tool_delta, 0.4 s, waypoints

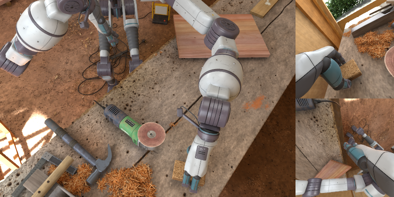R -67 572 775, 94 22 27, -31 88 36, 35, tips 72 128 92, 38 177 119, 6 189 126. L 154 813 275, -1 100 -1, 24 1 97, 56, tips 21 -17 153, 30 -93 154, 5 -94 155. Camera 865, 1 81 59, 100 -1 0

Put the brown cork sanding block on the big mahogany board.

R499500500500500500499t500500499i500500500m500500500 L500501448500500500485t503466493i500522495m500513497
